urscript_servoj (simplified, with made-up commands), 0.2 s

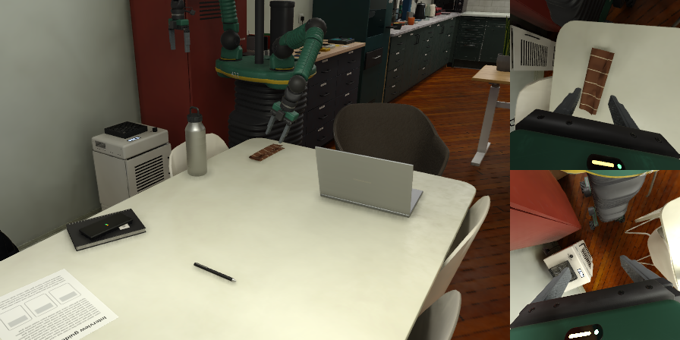R joints -5 0 -6 108 0 72 -1, 402 -200 398, 0 0 -100, 0 100 0, 110. L joints 75 63 39 88 -20 53 -24, 405 468 94, 8 -38 -92, -19 90 -39, 63. Torso joints 652. Base. Camera 1806 1739 739, -65 -65 -39, -71 71 0
right: servoj([-0.0951, 0.0015, -0.1092, 1.8840, -0.0011, 1.2569, -0.0135])
right: rq_move(0)
left: servoj([1.3043, 1.0925, 0.6740, 1.5422, -0.3532, 0.9168, -0.4132])
left: rq_move(110)
set_torso([0.652])
set_base([0.000, 0.000, 0.0000])

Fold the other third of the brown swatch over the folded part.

right: servoj([-0.0949, 0.0011, -0.1095, 1.8842, -0.0003, 1.2568, -0.0144])
left: servoj([1.2248, 0.9614, 0.6185, 1.6588, -0.4083, 0.8106, -0.2883])
left: rq_move(99)
set_base([0.000, 0.000, 0.0001])
